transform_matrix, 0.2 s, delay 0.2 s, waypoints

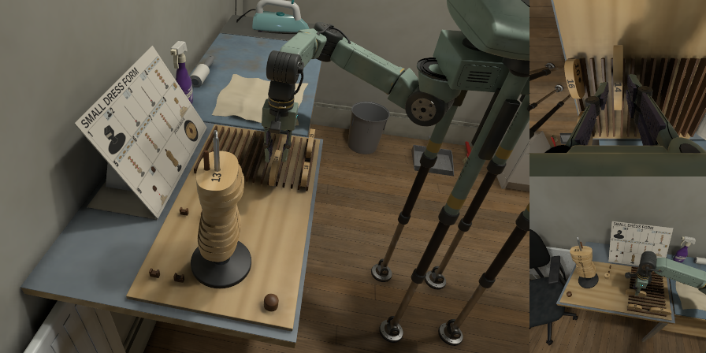R 653 193 94, 0 3 -100, 99 -11 0, 30. Base. Camera 643 1059 756, 3 -76 -65, -100 -8 4
matrix: 0.106 0.994 0.002 0.653 0.994 -0.106 0.033 0.193 0.033 -0.002 -0.999 0.094; gripper: 0.030
base: 0.000 0.000 0.000

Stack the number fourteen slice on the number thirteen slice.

matrix: 0.107 0.994 0.004 0.653 0.994 -0.107 0.032 0.193 0.033 0.001 -0.999 0.076
